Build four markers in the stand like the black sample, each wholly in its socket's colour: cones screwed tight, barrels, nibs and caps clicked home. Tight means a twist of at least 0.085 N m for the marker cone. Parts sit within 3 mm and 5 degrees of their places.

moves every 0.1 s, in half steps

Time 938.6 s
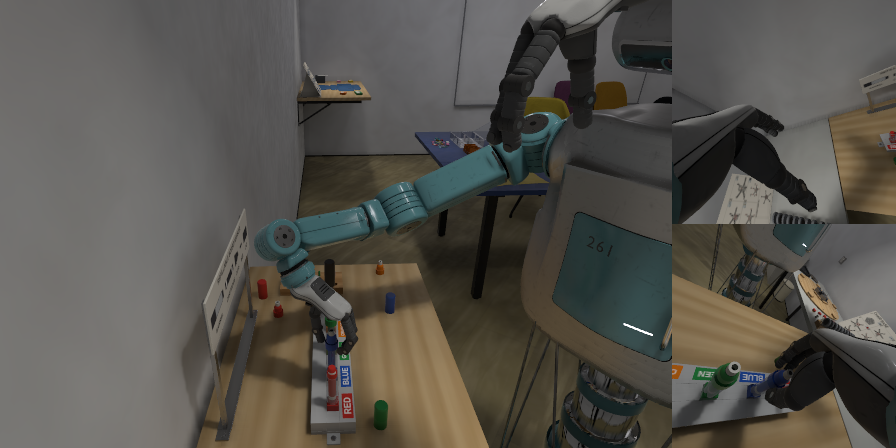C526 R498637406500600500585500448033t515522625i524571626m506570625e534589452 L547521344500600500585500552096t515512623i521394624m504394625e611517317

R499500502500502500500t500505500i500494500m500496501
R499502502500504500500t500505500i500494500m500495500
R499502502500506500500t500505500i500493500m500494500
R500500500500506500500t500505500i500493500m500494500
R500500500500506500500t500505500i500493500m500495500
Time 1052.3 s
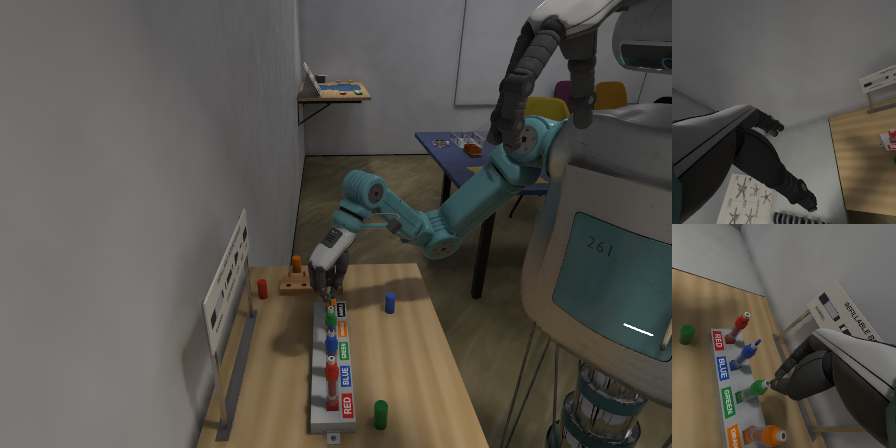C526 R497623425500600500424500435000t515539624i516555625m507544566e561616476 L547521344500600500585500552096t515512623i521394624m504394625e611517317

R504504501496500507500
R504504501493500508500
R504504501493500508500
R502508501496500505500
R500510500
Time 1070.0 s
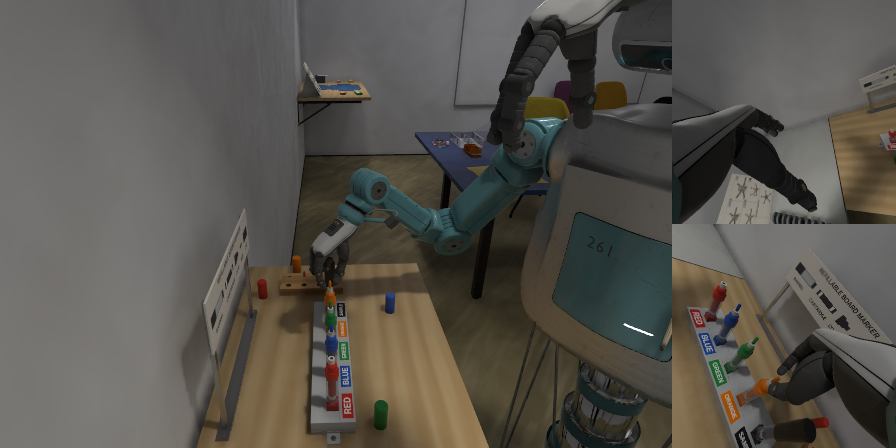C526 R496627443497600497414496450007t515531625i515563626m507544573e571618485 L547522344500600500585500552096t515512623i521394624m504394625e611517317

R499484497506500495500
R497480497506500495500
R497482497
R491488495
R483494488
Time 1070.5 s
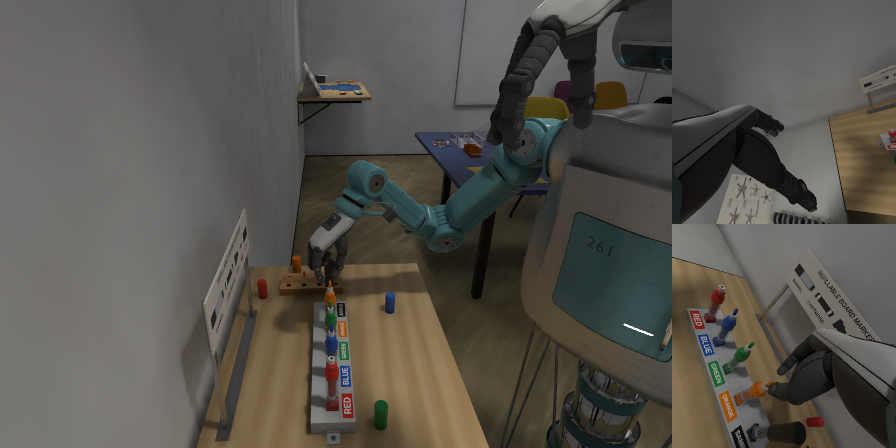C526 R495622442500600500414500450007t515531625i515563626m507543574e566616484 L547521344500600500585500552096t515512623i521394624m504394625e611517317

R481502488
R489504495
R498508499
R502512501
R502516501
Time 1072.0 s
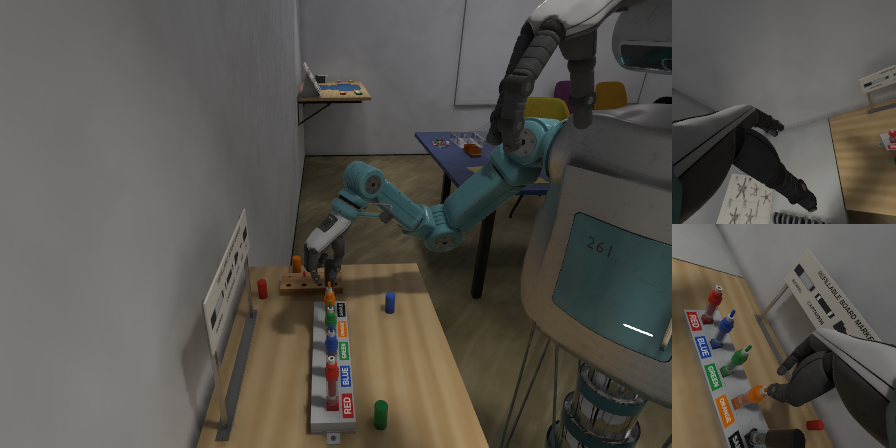C526 R495623441500600500414500450009t515529625i515563626m507543574e565616484 L547522344500600500585500552096t515512623i521394624m504394625e611517317

R512500508
hold
Rt500501500
hold
R499492502
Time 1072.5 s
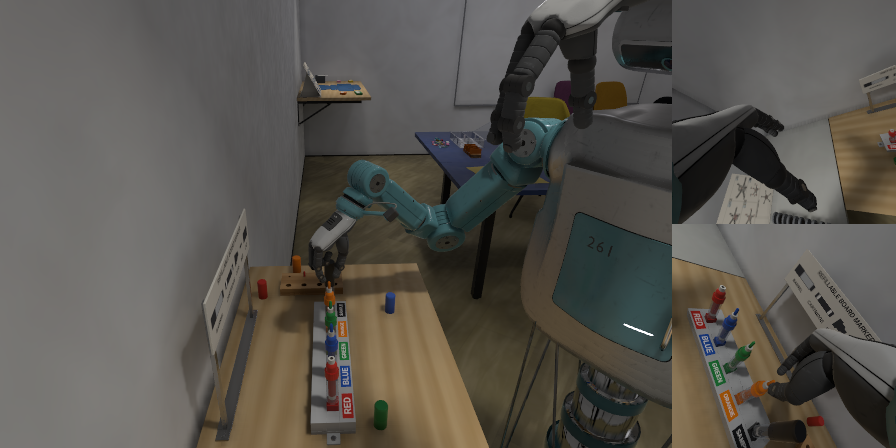C526 R496623442500600500414500450007t516531625i515563626m507544574e567616485 L547521344500600500585500552096t515512623i521394624m504394625e611517317

R498478506
R493470521
R486476544
R479488567
R474502584e504488526
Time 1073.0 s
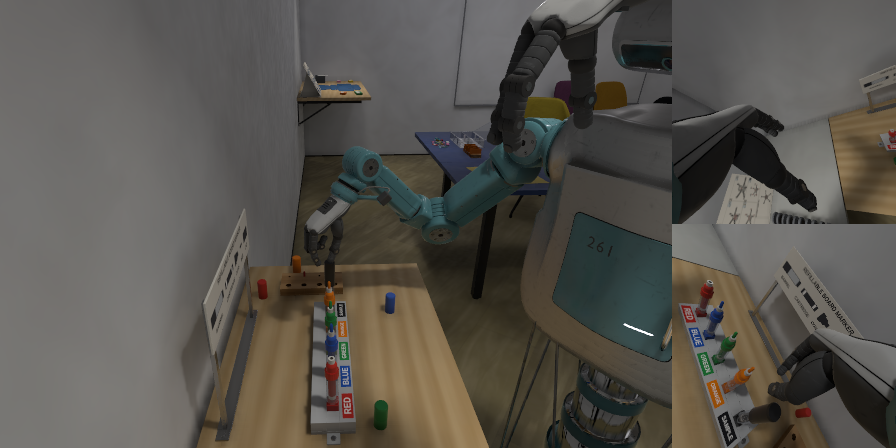C526 R493617453500600500414500450007t516531625i515563626m507544574e565613489 L547521344500600500585500552096t515512623i521394624m504394625e611517317

R471514594e509490526
R470522597
R470528597
R471534594
R471540592
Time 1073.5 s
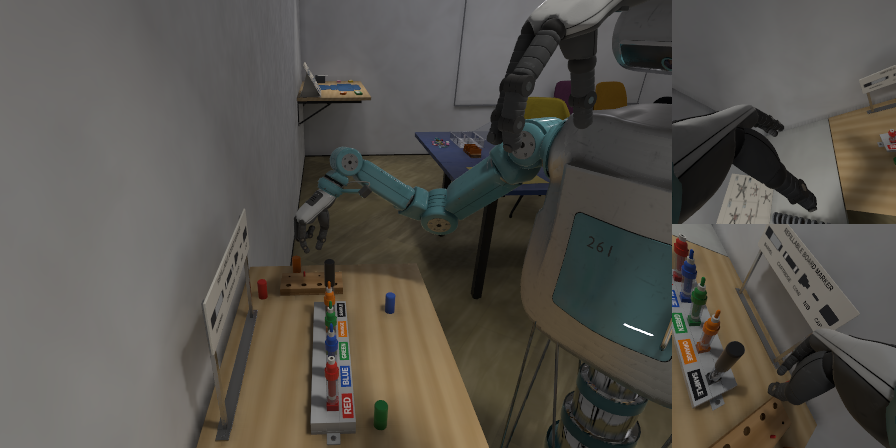C526 R485625478500600499414500449007t516531625i515563626m507544574e567610496 L547521344500600500585500552096t515512623i521394624m504394625e611517317

R471546587
R474554584
R476564578
R479570567
R483576555
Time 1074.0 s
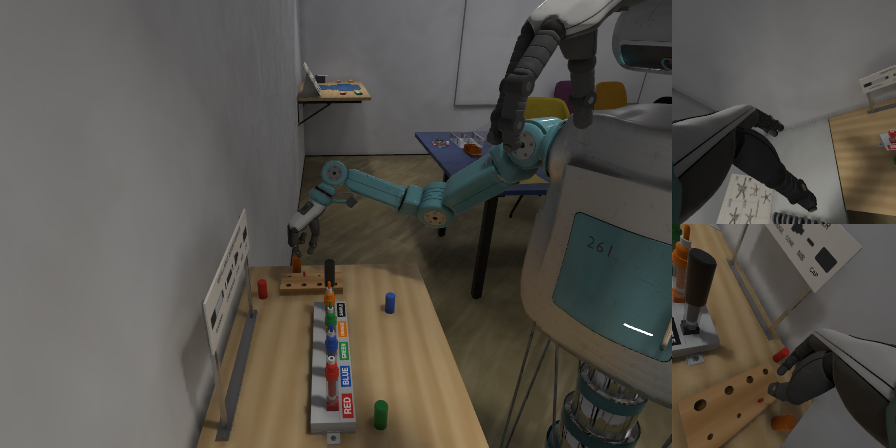C526 R478641499500600499414500449007t516531625i515563626m507544574e566606499 L547521344500600500585500552096t515512623i521394624m504394625e611517317

R489572536
R494558519
R498538508
hold
hold
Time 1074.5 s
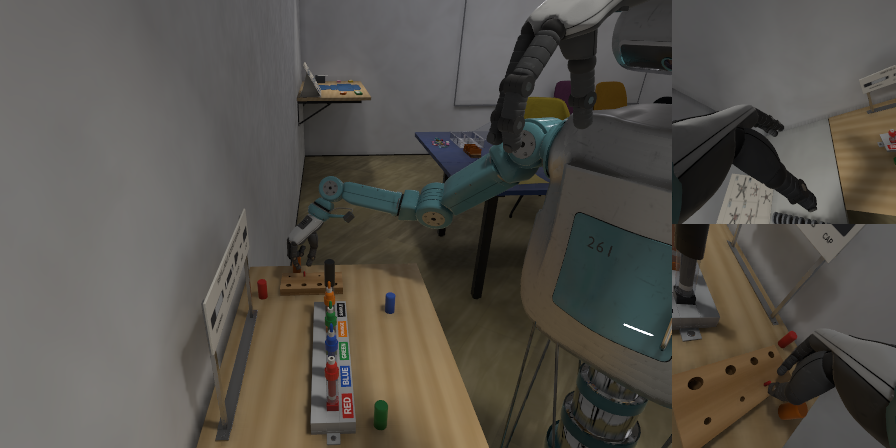C526 R477651503500600500414500449007t516531625i515563626m507544574e564606498 L547521344500600500585500552096t515512623i521394624m504394625e611517317

R501500498
hold
hold
hold
R500514500
R500528500
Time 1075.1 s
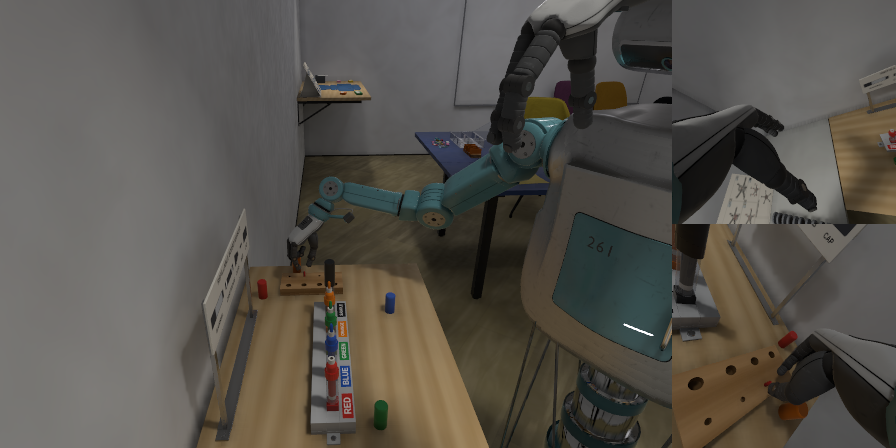C526 R477652503500600500414500450007t516531625i515563626m507544574e565607498 L547521344500600500585500552096t515512623i521394624m504394625e611517317

R500530500
R498522499
R500514500
hold
hold
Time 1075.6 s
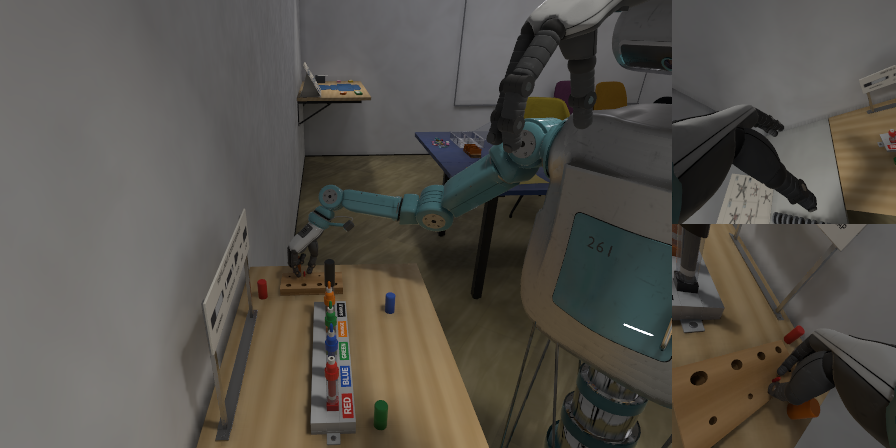C526 R477658503500600500414500450007t516531625i515563626m507544574e564607496 L547522344500600500585500552096t515512623i521394624m504394625e611517317

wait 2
Rt500506500i501493500
R499500497
Ri501492500
Rt500506499i501492499
Rt499505500
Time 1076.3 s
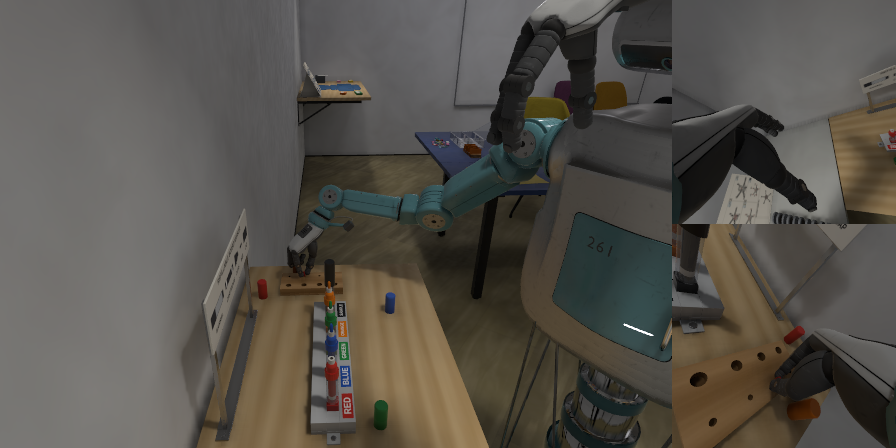C526 R477658502500600500414500450000t516537625i516555626m507544574e564607496 L547522344500600500585500552096t515512623i521394624m504394625e611517317

Rt499502499i500496499
Rt500506497i501493497m500500498
Rt501507497m500500497
Rt501509498i501492498
Rt501508498m500500497
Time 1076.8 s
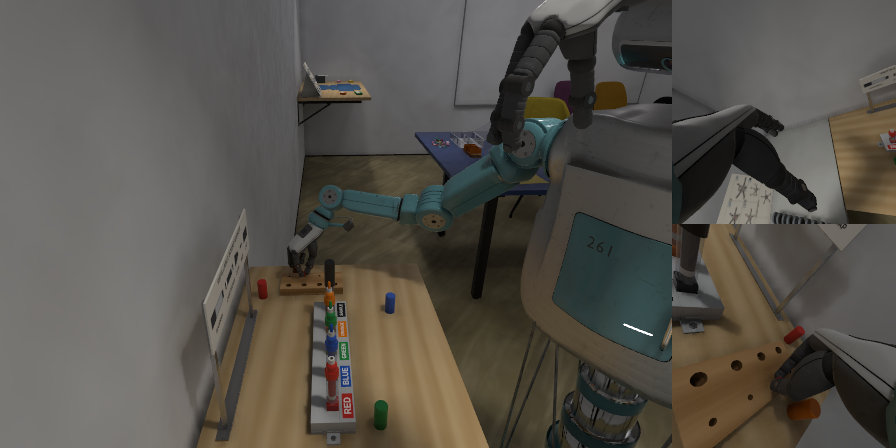C526 R477658502500600500414500450000t515538624i516554626m507544571e564607496 L547522344500600500585500552096t515512623i521394624m504394625e611517317

Rm500500497
hold
Rm500500497
hold
hold
R500494500m500501498
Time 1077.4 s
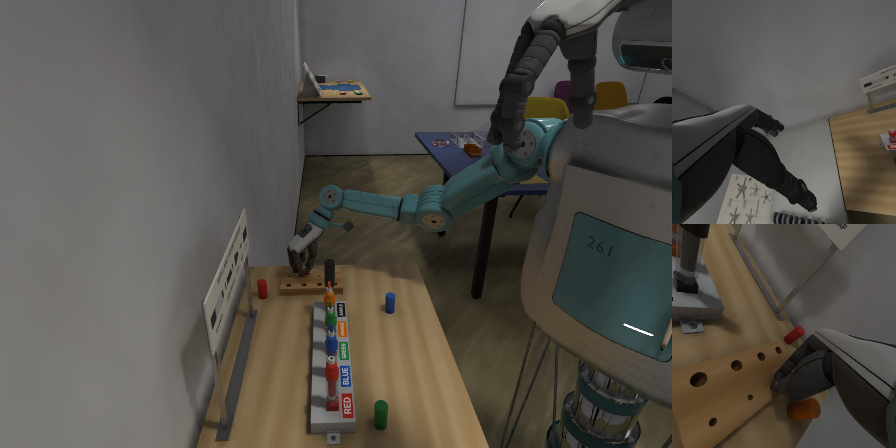C526 R477658502500600500414500450000t515537624i516554626m507544567e564607496 L547521344500600500585500552096t515512623i521394624m504394625e611517317

R500486500
R496476499
R489470495
R481462473
R476456449
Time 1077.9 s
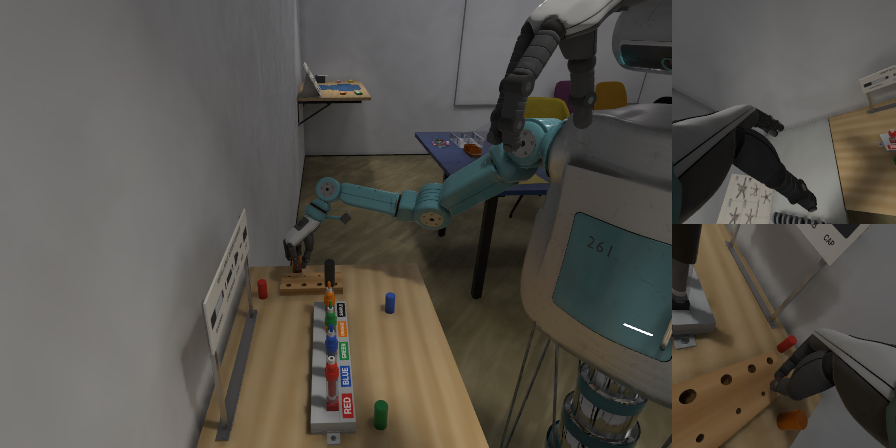C526 R474650499500600500414500450000t515537625i516554626m507545565e563606497 L547521344500600500585500552096t515512623i521394624m504394625e611517317

R482454423
R493456410e494516471
R504458401e500522466
R511460399
R515464398
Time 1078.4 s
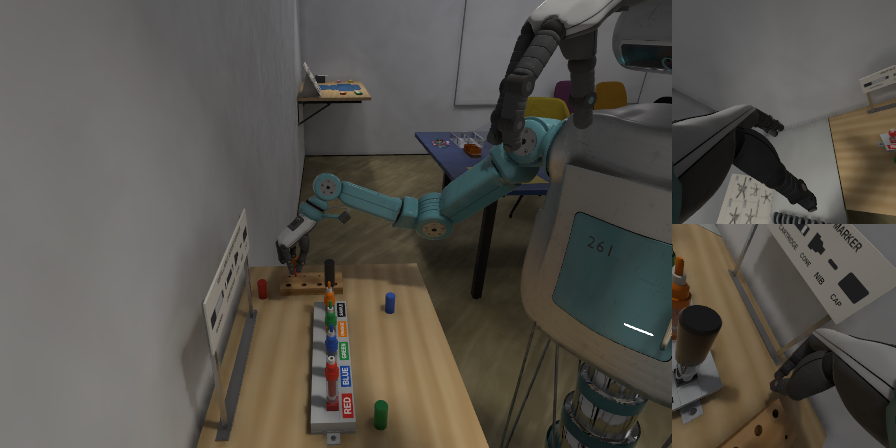C526 R474639474500600500414500450000t515537625i516554626m507545565e562610490 L547522344500600500585500552096t515512623i521394624m504394625e611517317

R517466398
R519468399
R523468400
R523468400
R523472398
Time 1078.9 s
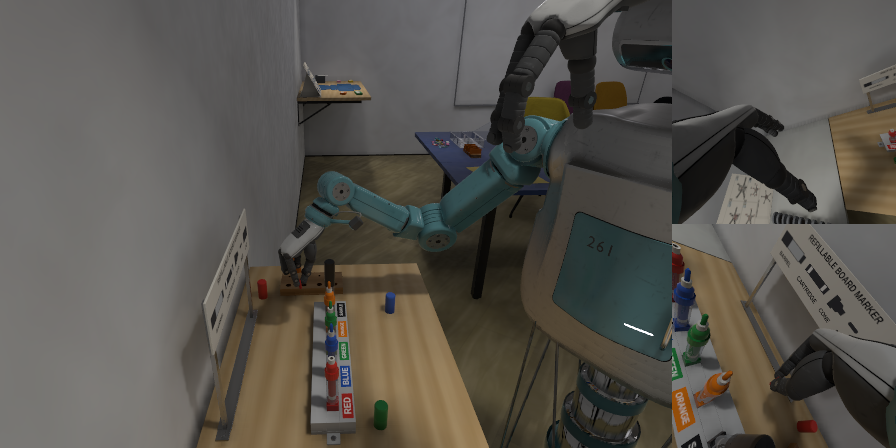C526 R480630447500600500414500450000t515537625i516554626m507545565e561614481 L547521344500600500585500552096t515512623i521394624m504394625e611517317

R526474397
R527474400e486508443
R527474400t502507498
R528476398
R530478398
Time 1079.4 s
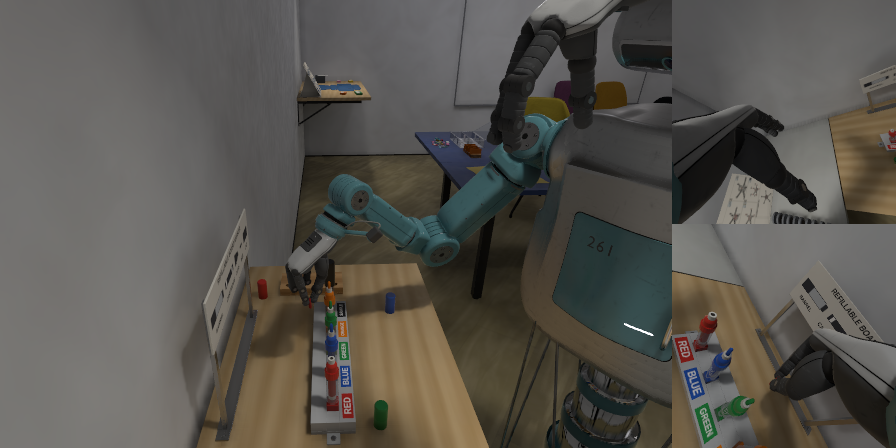C526 R487623420500600500414500450000t516537625i516554626m507545565e557615467 L547521344500600500585500552096t515512623i521394624m504394625e611517317

R530480398499500497500
R530484398
R530486398
R529494406
R526502418
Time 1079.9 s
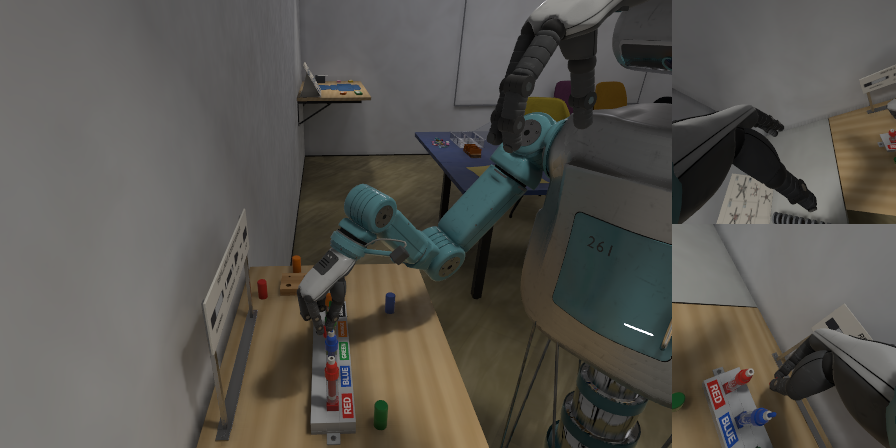C526 R495620394501600500413501450000t516537625i516554626m507545565e555614450 L547522344500600500585500552096t515512623i521394624m504394625e611517317

R519514447
R508520473
R503516490500500500500
hold
hold
hold
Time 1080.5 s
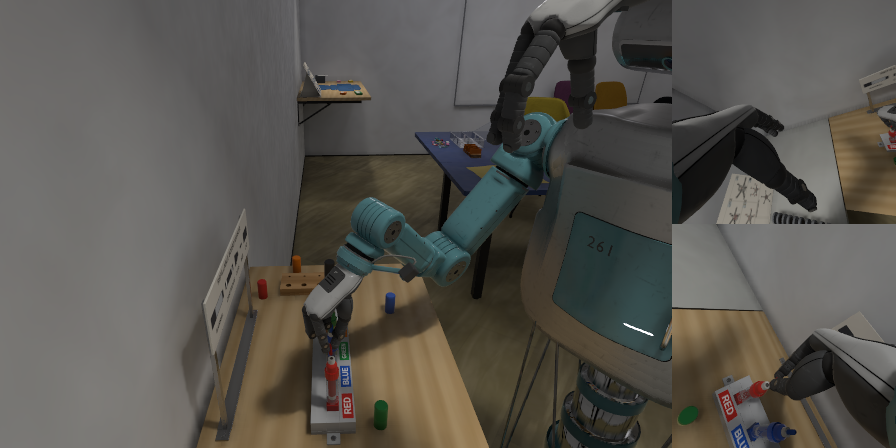C526 R497623389501600500413501450000t516537625i516554626m507545565e557615446 L547521344500600500585500552096t515512623i521394624m504394625e611517317

R499500502
hold
hold
hold
R502502501496500505500
R504504501491500510500
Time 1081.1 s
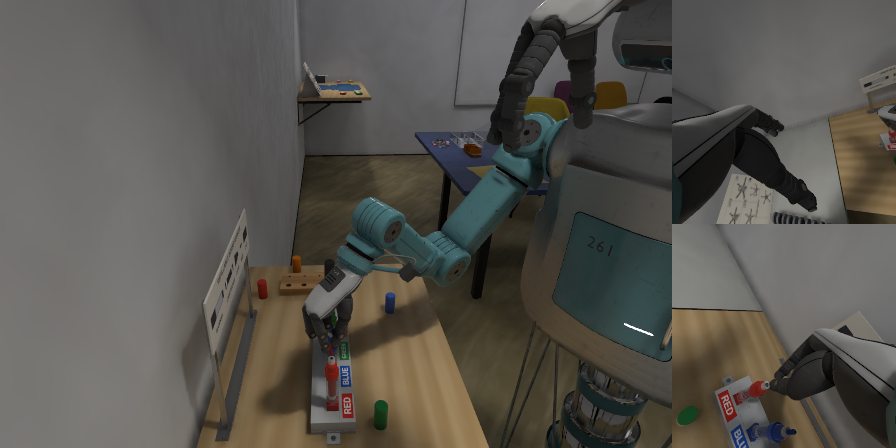C526 R497623389500600500413500450000t516537625i516554626m507545565e557616446 L547522344500600500585500552096t515512623i521394624m504394625e611517317

R506506502488500511500
R506506502490500512500
R504508501494500506500
R502510501
R500512500
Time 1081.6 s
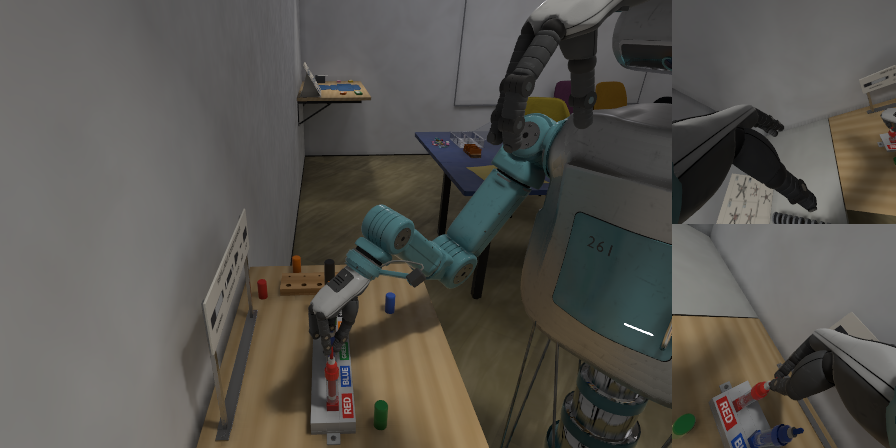C526 R498625389492599492414489450000t516537625i516554626m507545565e562619450 L547521344500600500585500552096t515512623i521394624m504394625e611517317

R500512500
hold
hold
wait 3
Rt500504499i500496499
Rt500499500i500499500
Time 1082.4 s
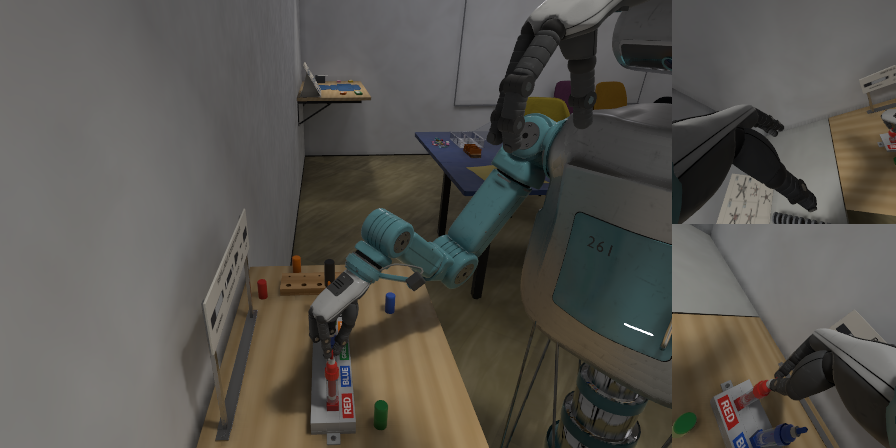C526 R498627389492599492414489450000t516537625i516554626m507545565e563620450 L547521344500600500585500552096t515512623i521394624m504394625e611517317

Ri500501500
Rt500498500i500502500
Rt500499500i499503500
Rt500498499i499505500
Rt500493499i498513499m500499503
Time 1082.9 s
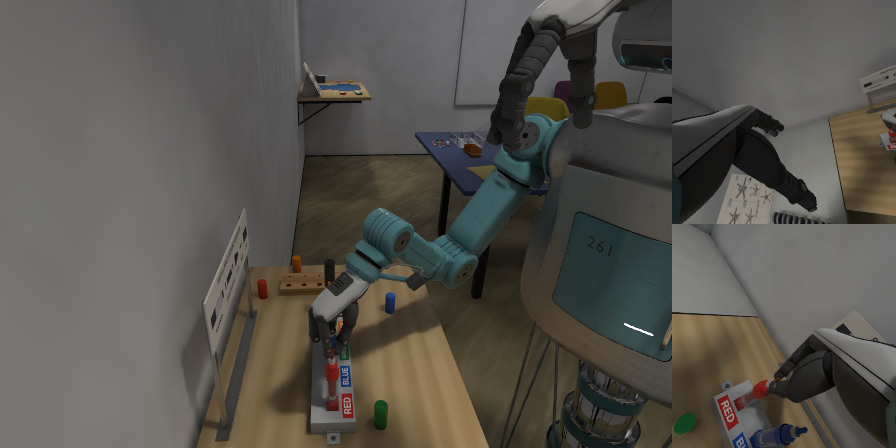C526 R498626389492599492414489450001t515533625i516554626m507545565e563620450 L547522344500600500585500552096t515512623i521394624m504394625e611517317

Rt500493499i498515498m500499505
Rt500496500i499510498m500500506
Rt500501500i500502499m500500505
Rt500503500i500498501m500499503
Ri500497501m499500502
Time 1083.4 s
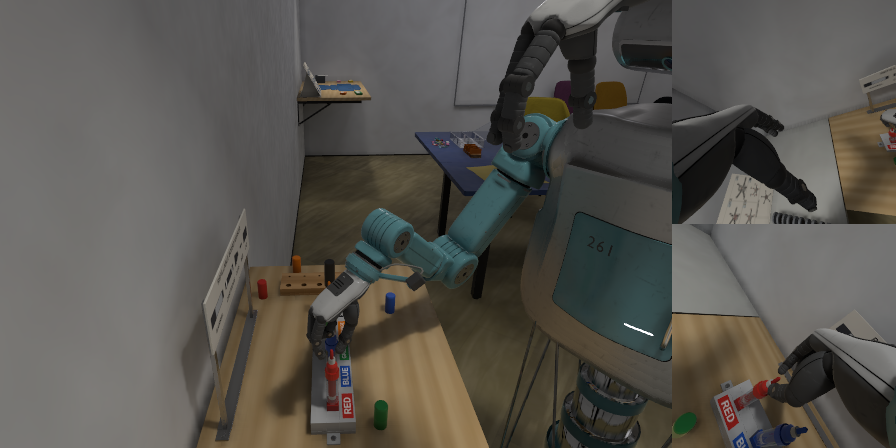C526 R498627389492599492414489450009t515530624i515564625m507543573e563620450 L547522344500600500585500552096t515512623i521394624m504394625e611517317

Rm499500502
hold
Rm500500501
R498496499505500497500
R497486497514500488500
R497480497515500486500
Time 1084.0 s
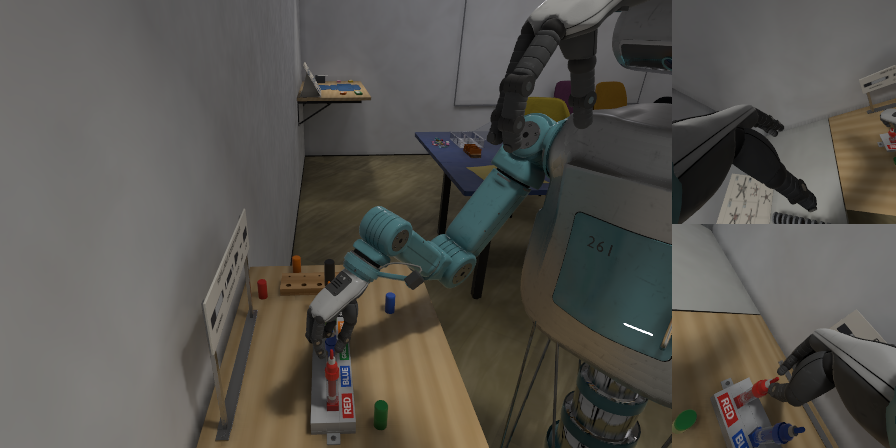C526 R497626389494600495414492450008t515531624i515563626m506543574e560618448 L547521344500600500585500552096t515512623i521394624m504394625e611517317

R497480497
R492488493
R481494488e477482501
R479500487e475482507
R487504494
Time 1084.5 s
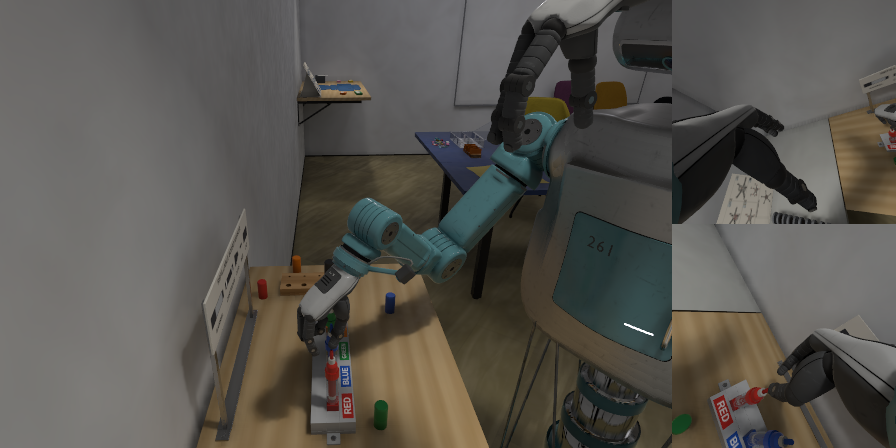C526 R494623387499600500413500450008t515531624i515563626m506543574e554613446 L547521344500600500585500552096t515512623i521394624m504394625e611517317

R496508499
R501512503500500500500
R503518503
R501524503
R501526503t499499501
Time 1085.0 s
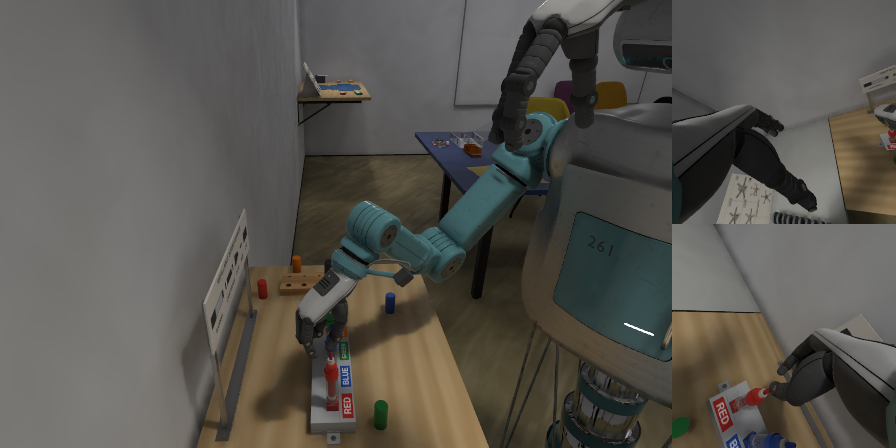C526 R494624387499600499413499450005t516534623i515563626m506543574e554613447 L548521344500600500585500552096t515512623i521394624m504394625e611517317

Rt499497502
R499520502
R497512501t499494503
R497506501t499493502
R500498500t499493502
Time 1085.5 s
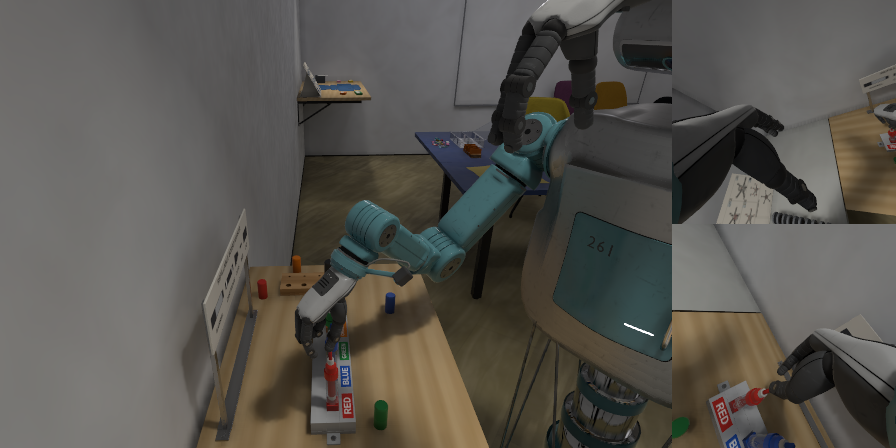C526 R494623387500600500413500450006t515533625i515563626m506543574e554613447 L548522344500600500585500552096t515512623i521394624m504394625e611517317

R509496505
R521496513t500497500
R522498515t500502499
Rt501503499
R504500501
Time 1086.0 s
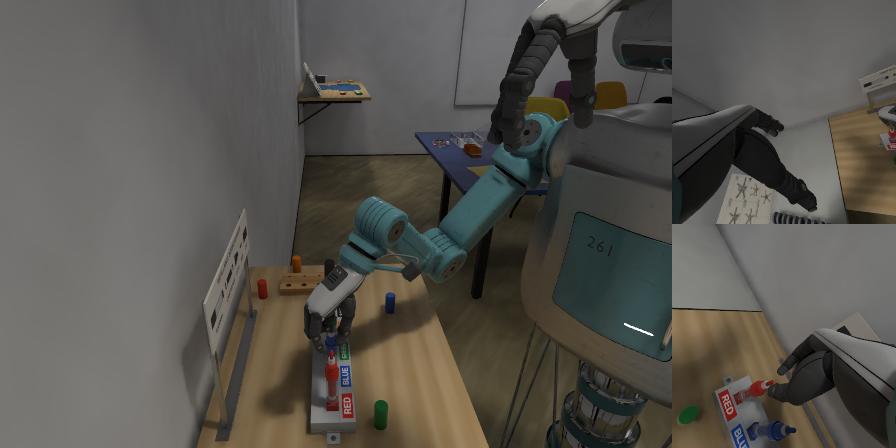C526 R497623389499600500413499450009t515529625i515563626m506543574e555615449 L548521344500600500585500552096t515512623i521394624m504394625e611517317

hold
hold
R500492500t500497500i500504500
R498486499
R498488499
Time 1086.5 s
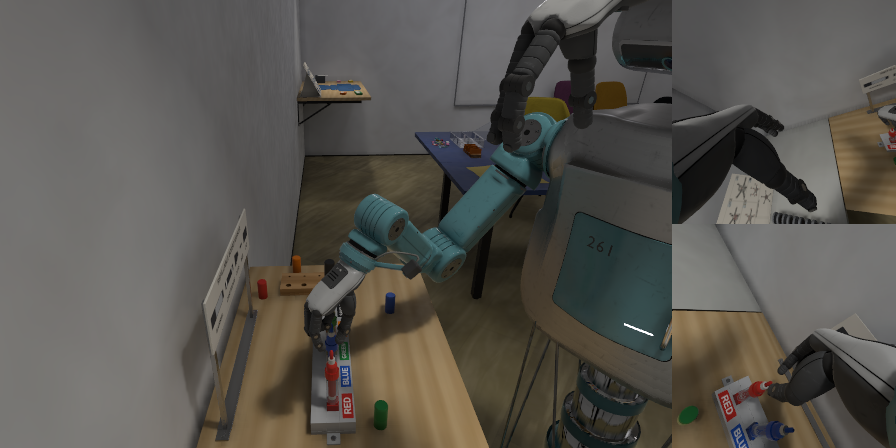C526 R497621389499600500413499450011t515529625i515565626m506544574e555614448 L547521344500600500585500552096t515512623i521394624m504394625e611517317

Ri500501500
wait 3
Rt500498500i500502500m500500501
Rt500490502i500512502m499501512
Rt500476502i501525502m499513534
Rt500467499i504533499m498543547
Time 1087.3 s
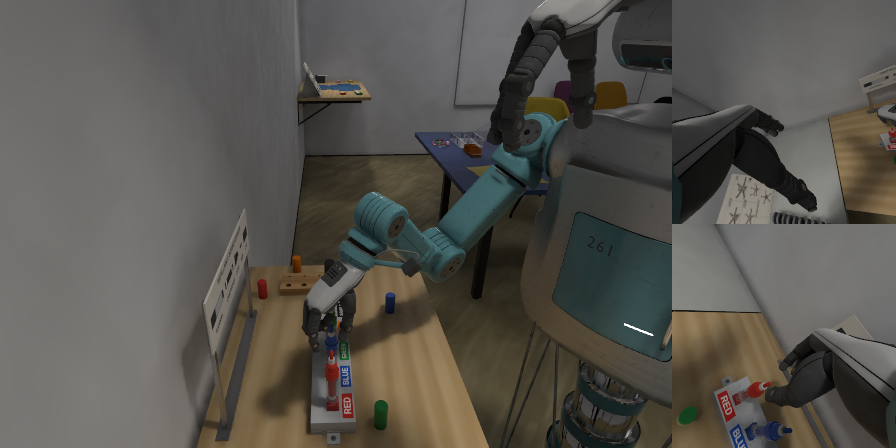C526 R497621389500600500413500450028t515519627i516578628m505544588e554614448 L547521344500600500585500552096t515512623i521394624m504394625e611517317

Rt500469496i507527497m500558538
Ri506517496m501544518
Ri505507498m502526502
Rm501512499
Rm501508500
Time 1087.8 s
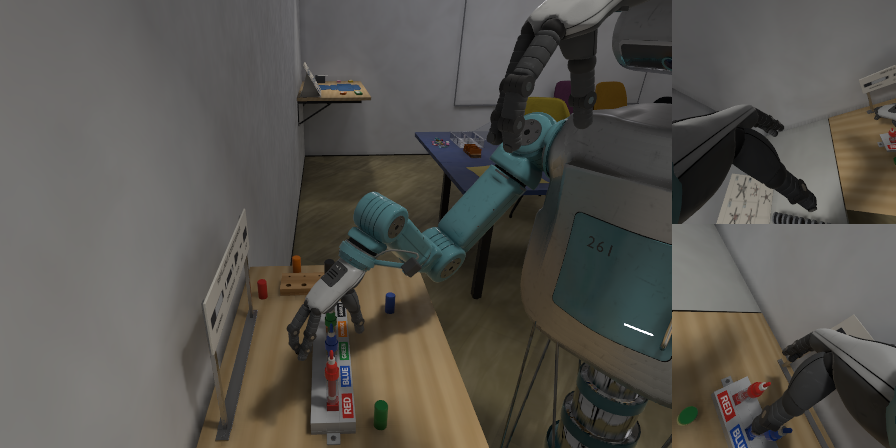C526 R497621389500600500413500450096t515488623i523603625m506603625e554614448 L547521344500600500585500552096t515512623i521394624m504394625e611517317

hold
R511498497t500511502i500496500m500491500
R529492494t500517502i500491500m500488500
R552500489t500516501i500491500m500488500
R571522487t500512500m500489500
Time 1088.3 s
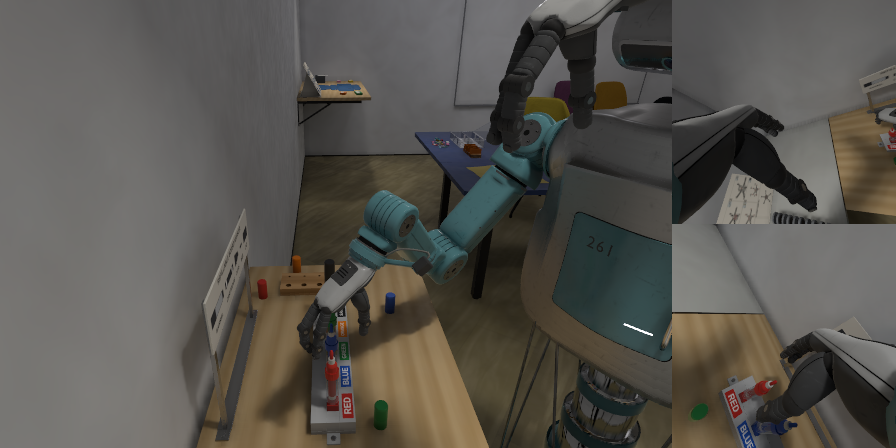C526 R503620388499600500413499450078t515502625i523593627m506596625e557616448 L547521344500600500585500552096t515512623i521394624m504394625e611517317

R574548485t500511500i500494499m500488500
R567572487t500513500i500491499m500488500
R550588488t500513500i500490500m500488500
R533594494i500489500m500488500
R518586497t500502500i500489500m500495500
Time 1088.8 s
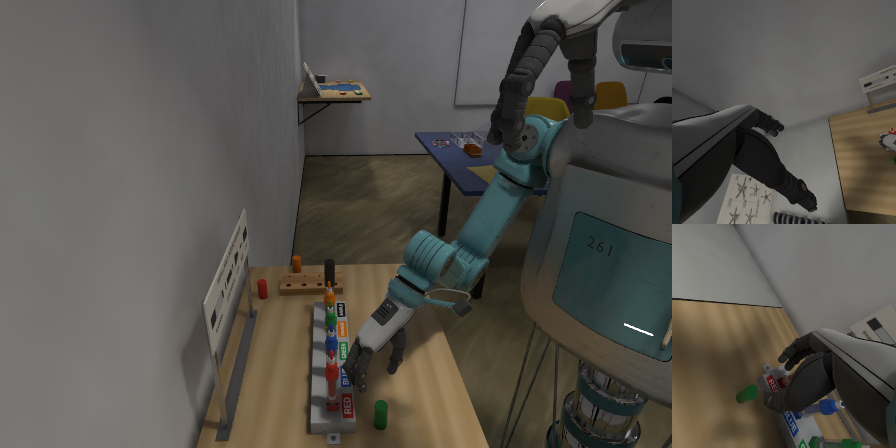C526 R518639385499600500413500450046t515519624i523581626m506578625e571624453 L547521344500600500585500552096t515512623i521394624m504394625e611517317

R509566499t500502500i500495500m500496500
R503540499t500498500m500499500
R500518500t500503499i500499499m500497499
Rt500501500i500498500m500499500
Rt500503500i500498500m500499500
